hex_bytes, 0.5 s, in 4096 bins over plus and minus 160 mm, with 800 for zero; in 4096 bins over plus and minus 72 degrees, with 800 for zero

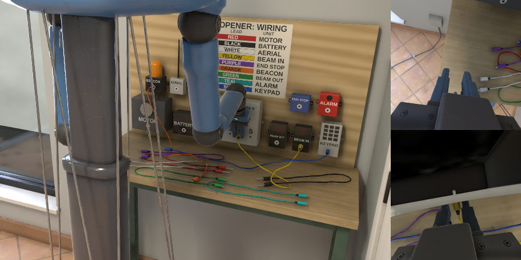R 202 589 1610, 15 91 39, 93 0 -36, 24. L -380 514 1585, 14 92 36, 94 0 -35, 26. Base. Camera 699, 1 34 94, 100 -3 0

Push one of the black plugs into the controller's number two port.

5D283E47989C7E467EB7D800800800800800800BA0800800800
